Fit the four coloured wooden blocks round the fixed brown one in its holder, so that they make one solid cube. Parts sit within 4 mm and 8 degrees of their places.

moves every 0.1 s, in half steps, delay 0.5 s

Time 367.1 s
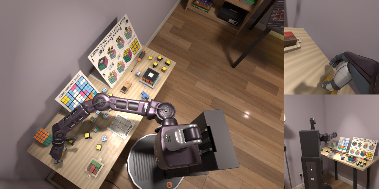C565 R406792283501600499460500408050t512508605i520571605m505571605r492534555l482533550e467728336

R502498498502500500500
hold
R502500498
R502508498
R502520498
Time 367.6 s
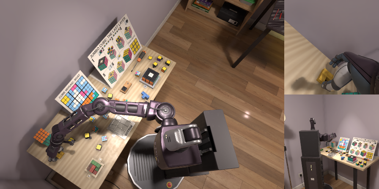C565 R401797284500600499447500415050t512508605i520571605m505571605r492534555l482533550e467731334

R502532496e500520484
R502536498t500507500i500493500m500493500
R504530498t500512500i500488500m500488500
R502518498i500488500m500488500
Rt500503500i500499500m500499500
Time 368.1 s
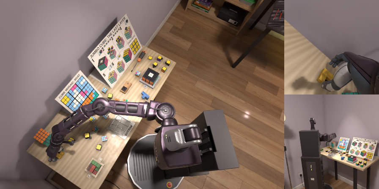C565 R401798284500600500447500415050t512508605i520571605m505571605r492534555l482533550e467732333

R502502500t501509498i499498499m500498499r500500499l500500499
Rt501517496i499495498m500495497r500500497l500500498
Rt501518496i499493499m500493498l501500498
R502500498t501518496i499490498m500490497l501500498
Rr500500498l501501498
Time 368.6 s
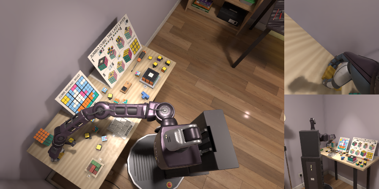C565 R401805283500600500447500415035t512514605i520562606m505562606r492534555l482533550e468736330

R502496498r500500498l500500498
R502482498m500491498r500500498l500500498
R504464498500502500500
R510446494500510500500r500500498l500500498
R520440488500518500500
R530454485502528500500
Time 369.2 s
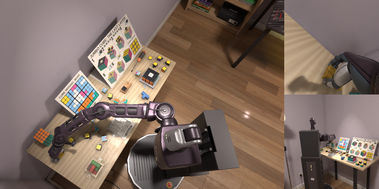C565 R401805284500600500447500415034t513516604i520563605m505563605r492534552l483534547e468736330

R538470481500532500500r499501498l500501499e498400488
R540480481500536500500e501396460
R536484487500536498500e507414456
R534490489500532498500e507448472
R530494489500528498500e504474488
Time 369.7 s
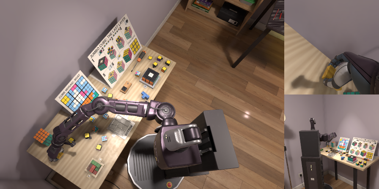C565 R404795282500600500440500420034t513516604i520563605m506563605r492534549l482533544e467722336

R528494489500526500500
R528494487500526500500
R526494487500526500500e500508516
R538494481500536500500e498520520
R557490473500554500500e496530516
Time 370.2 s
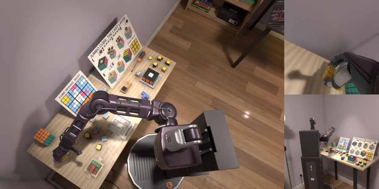C565 R413790279501600501420501440034t513516604i520563605m506563605r491534548l482534543e468703328

R571486466500568502500e492530488
R577486466502574500500e493514458
R577488464502574500500e496500430
R577494466502572498500e502488412
R571502470502566498500e508480406
